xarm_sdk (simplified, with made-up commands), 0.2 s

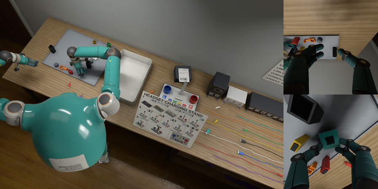R 483 -28 40, -1 -1 -100, -97 -26 2, 35, tips 0 -29 145, 12 29 147, -12 19 145. L 520 269 157, 40 -30 -87, 60 80 0, 37, tips 0 27 145, 12 -26 147, -12 -26 147. Base. Camera -405 -296 1492, 41 -10 -91, -13 -99 6
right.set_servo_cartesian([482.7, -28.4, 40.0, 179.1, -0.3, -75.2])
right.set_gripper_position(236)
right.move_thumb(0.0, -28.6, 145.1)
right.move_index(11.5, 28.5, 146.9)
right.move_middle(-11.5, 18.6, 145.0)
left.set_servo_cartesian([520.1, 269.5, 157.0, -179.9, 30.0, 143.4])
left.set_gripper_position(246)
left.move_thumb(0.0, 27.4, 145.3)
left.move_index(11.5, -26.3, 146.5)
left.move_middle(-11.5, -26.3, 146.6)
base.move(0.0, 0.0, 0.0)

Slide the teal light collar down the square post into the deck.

right.set_servo_cartesian([481.7, -35.8, 81.9, 179.0, -0.3, -74.4])
right.set_gripper_position(135)
right.move_thumb(0.0, -20.6, 143.1)
right.move_index(11.5, 18.1, 144.6)
right.move_middle(-11.5, 16.9, 144.5)
left.set_servo_cartesian([520.1, 269.3, 156.9, -179.9, 30.0, 143.4])
left.set_gripper_position(248)
left.move_thumb(0.0, 26.6, 145.2)
left.move_index(11.5, -26.4, 146.4)
left.move_middle(-11.5, -26.5, 146.6)
base.move(0.0, -0.2, 0.0)
